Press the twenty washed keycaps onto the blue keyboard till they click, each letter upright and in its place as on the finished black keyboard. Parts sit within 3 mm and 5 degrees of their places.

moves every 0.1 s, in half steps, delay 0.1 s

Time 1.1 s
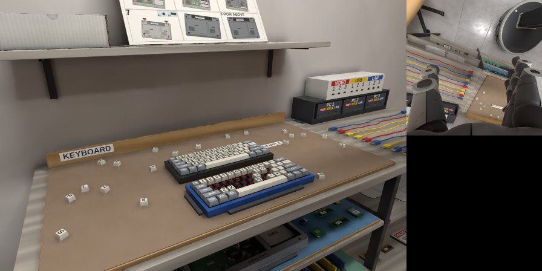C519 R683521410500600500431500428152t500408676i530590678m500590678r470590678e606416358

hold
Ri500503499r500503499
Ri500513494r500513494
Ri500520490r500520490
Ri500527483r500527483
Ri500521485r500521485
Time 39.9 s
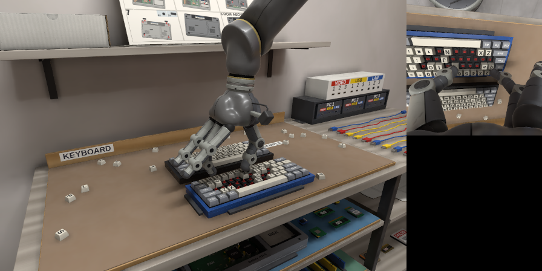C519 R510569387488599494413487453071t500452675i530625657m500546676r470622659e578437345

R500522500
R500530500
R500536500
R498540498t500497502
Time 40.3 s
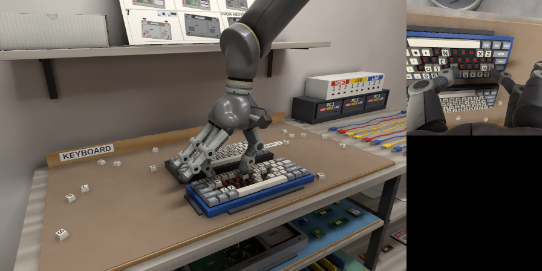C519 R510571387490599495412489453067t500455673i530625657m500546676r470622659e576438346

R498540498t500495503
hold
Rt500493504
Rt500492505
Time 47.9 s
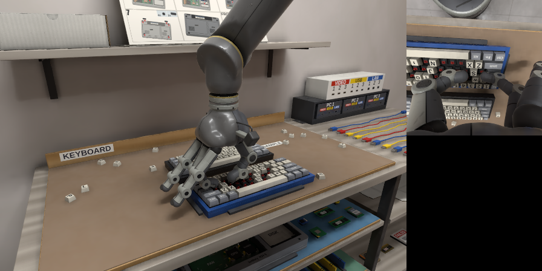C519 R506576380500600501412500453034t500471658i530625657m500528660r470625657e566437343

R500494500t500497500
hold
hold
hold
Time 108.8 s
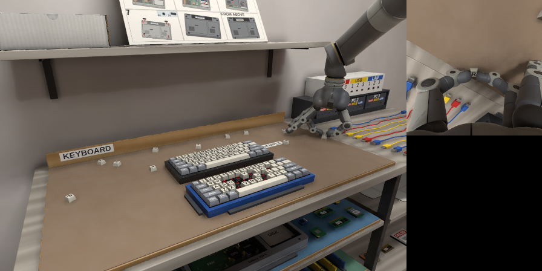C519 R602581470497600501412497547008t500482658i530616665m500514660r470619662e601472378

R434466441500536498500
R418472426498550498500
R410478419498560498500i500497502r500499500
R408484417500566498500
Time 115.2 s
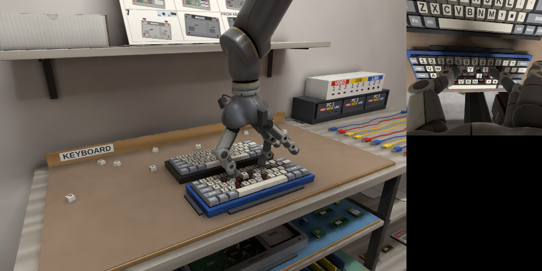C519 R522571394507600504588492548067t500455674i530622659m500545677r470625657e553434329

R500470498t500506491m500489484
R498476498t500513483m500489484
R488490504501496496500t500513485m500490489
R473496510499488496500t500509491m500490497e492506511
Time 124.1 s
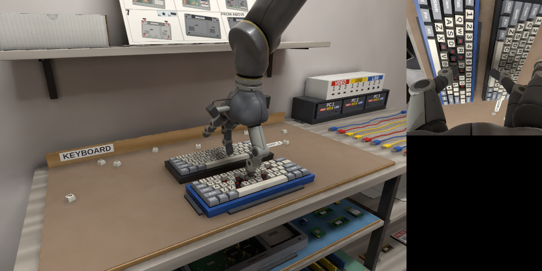C519 R518569400494599512454487588069t500453675i530624657m500545677r470623659e568433336

R500526500t500499500
R500532500
R500538500
R500540500
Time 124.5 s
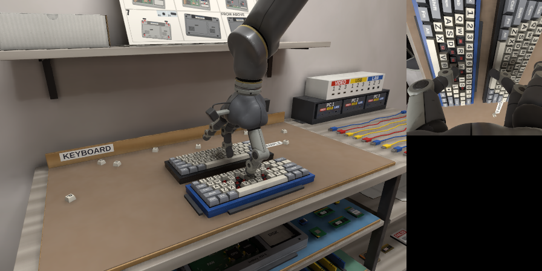C519 R518571400495599511453488588068t500454673i530624657m500545677r470623659e568434338

Rt500496503
R498538502t500495504
Rt500494504
Rt500493505
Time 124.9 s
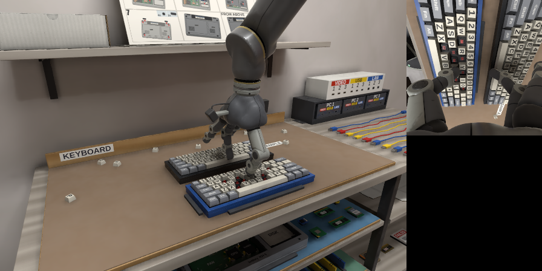C519 R518572399496600507453492588066t500456672i530624657m500545677r470623659e567435340

R498520502t500492505
R500488502t500492505
R500470500t500502495m500493489r500502498
R502470498t500511486m500488484
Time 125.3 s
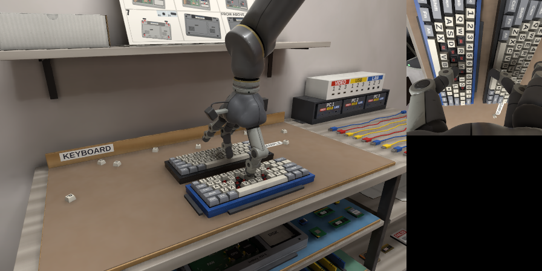C519 R518570400496599509453490588072t500450676i530624657m500545676r470623659e568434336

R505484505t500512483m500489486
R513498520502498502500t500511487m500490493
R531502542502494500500m500491498
R553506567501488496500m500488499e522514539
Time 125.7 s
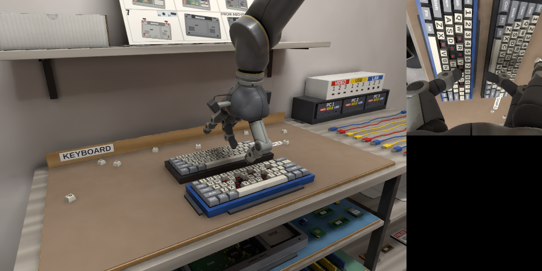C519 R520567403494599512452487587041t500466659i530624657m500530660r470622660e570433336

R570514588501482494500t500503500m500495500e529524554
R581520601503478491500t500505502m500495500e530530560
R583520604503476491500t500507502m500497500e530536562
R583518606503476491500t500505501
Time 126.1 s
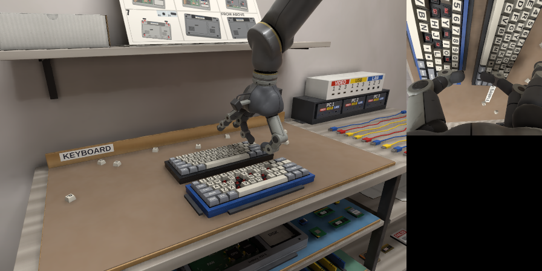C519 R536570423498599512439489579027t500471657i530624657m500521660r470622660e577440350

R583520604503476491500t500504500
R583522604503476491500t500504500
R576522597503478491500t500504500
R566520583501484492500t500501499i500499501m500498499r500502498
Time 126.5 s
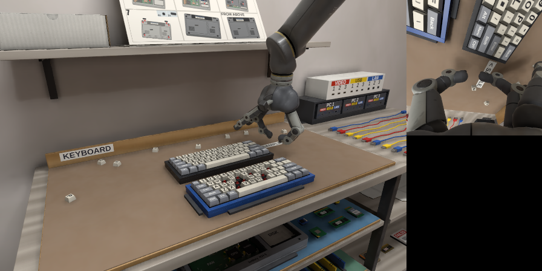C519 R555575447501599513425493566020t500476658i530624657m500519660r470622660e583451363

R550514563501488494500t500502499i500501500m500500501r500503497
R533510541t500501499i500499501m500498499r500502498
R518506522502498500500t500502500i500500499m500501500r500503497
Rr500505496
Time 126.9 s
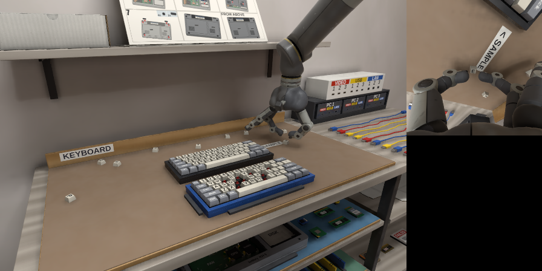C519 R565578459504599513420495560017t500478657i530623658m500518660r470621660e586458369

Ri500504496m500501501
Ri500503497r500503497
Ri500503497
R500504500i500503497
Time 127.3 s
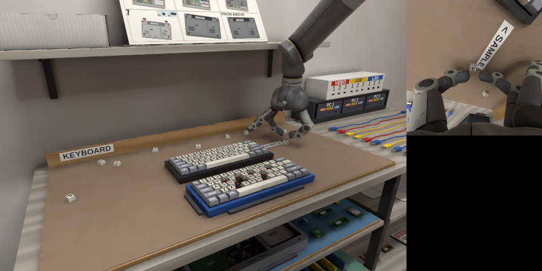C519 R565578459504599513420495559017t500479658i530620661m500519660r470625657e586457369

R498512500i500503497
R498518500i500503497
R500520500i500503497
R500516498t500505500i500506494m500495500
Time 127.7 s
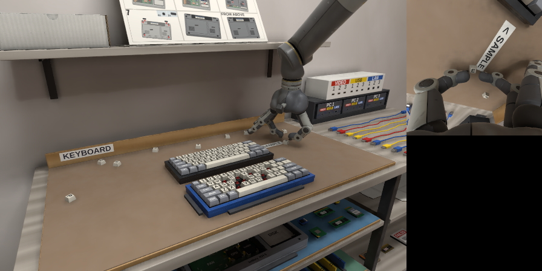C519 R565581459504599513420495560017t500479658i530618663m500519660r470624657e586459371

R500508498
R500504500m500495499
Rt500503500m500495499
Rt500500501m500499500
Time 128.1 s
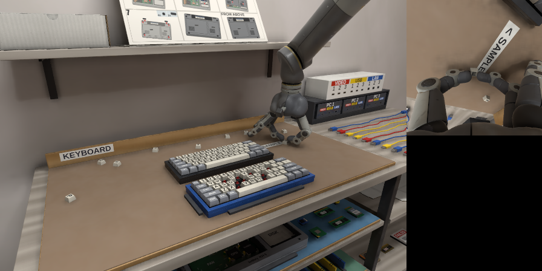C519 R565583459504599513420495559009t500483658i530619662m500515660r470624657e586460371

Rt500500499i500505496m500497498r500498502
R497496496i500502498r500493506
R493484491t500501499i500499500m500496499r500493506
R480470477502512502500t500502499i500498502r500493506
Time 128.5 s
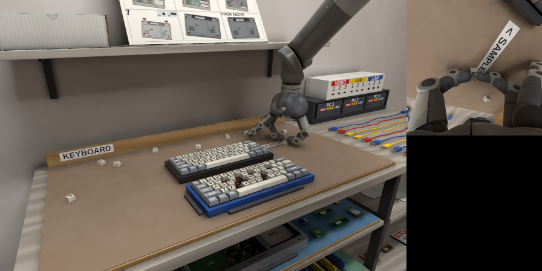C519 R565582459504599513420495559009t500482658i530619662m500514660r470621661e585458370

R460464450503532504500m500497499r500494504e480456463
R445466430501548506500i500502498m500497499r500497502
R437474421501560508500t500502499i500501499m500498499r500498501
R436482417501568508500r500497502
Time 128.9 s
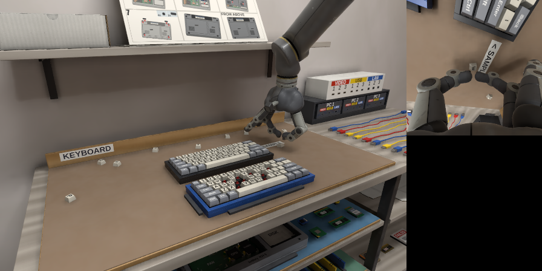C519 R555574447504599514440491579004t500484657i530615665m500511659r470614665e579447360

R446488429501558508500t500504501i500511491m500496501r500511491
R472494466501530504500t500504501
Rt500504501
R502502502t500505500r500503497
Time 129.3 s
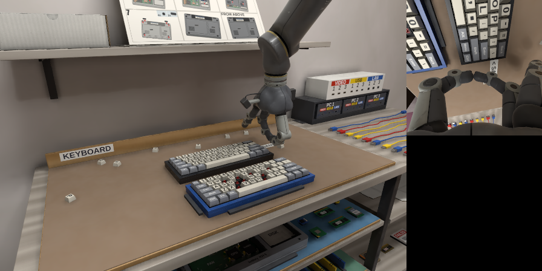C519 R546572435504599515470487594000t500487658i530621661m500508660r470621660e573443353

Rt500501499i500500499m500497498r500499501
R500500498500500500500t500501499i500497503m500496498r500494505
R505500507500498500500t500500499i500498502m500497498r500495504
R513498516498492500500t500496499i500501500m500504499r500499501
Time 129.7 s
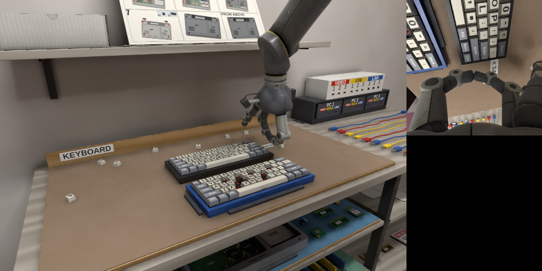C519 R546572435504599514470488595000t500488658i530623659m500508660r470623659e573443354

R523504531494480503500t500492500i500502498m500510500r500504497
R536512549490464504500t500492501m500511500r500505496
R543518556488460504500t500494500i500503497
R541520552491462505500
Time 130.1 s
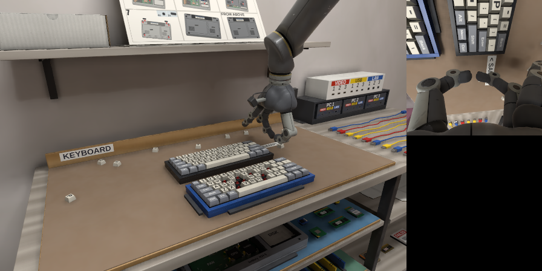C519 R552574444500600509451492587013t500481658i530622660m500517660r470624658e581450363

R530518538495472505500i500504496
R520512523496484503500
R508506513
Ri500503497
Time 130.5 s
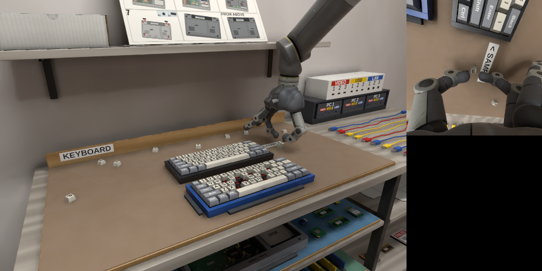C519 R558578451496600504436495577017t500479657i530622660m500519660r470625657e585456368

R500500500502500500500
Ri500503497
hold
R500504500
